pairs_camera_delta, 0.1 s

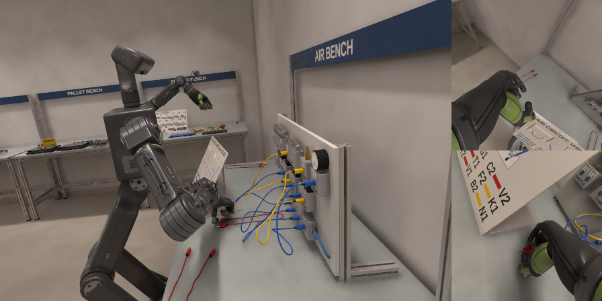R -17 284 1097, 8 94 33, 59 -31 74, 19, tips 17 24 106, 17 71 108, 6 44 74, -10 40 66, -21 39 60. L -97 -241 1538, 49 79 -38, -51 -9 -85, 14, tips 17 -27 106, 17 -67 108, 7 -44 74, -10 -41 65, -21 -39 60. Base. Camera 554, -11 -96 -25

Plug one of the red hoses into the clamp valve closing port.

R: position x=+0 y=+9 z=+2 rotation rx=-0.1 ry=+0.1 rz=+0.2 grip=-1 thumb thumb_x=+0 thumb_y=+0 thumb_z=+0 index index_x=+0 index_y=+0 index_z=+0 middle middle_x=+0 middle_y=+0 middle_z=+0 ring ring_x=+0 ring_y=+0 ring_z=+0 little little_x=+0 little_y=+0 little_z=+0 | L: position x=+0 y=+0 z=+0 rotation rx=+0.1 ry=+0.0 rz=+0.0 grip=+1 thumb thumb_x=+0 thumb_y=+0 thumb_z=+0 index index_x=+0 index_y=+0 index_z=+0 middle middle_x=+0 middle_y=+0 middle_z=+0 ring ring_x=+0 ring_y=+0 ring_z=-1 little little_x=+1 little_y=+0 little_z=+0 | base forward=+0 left=+0 turn_left=+0.0
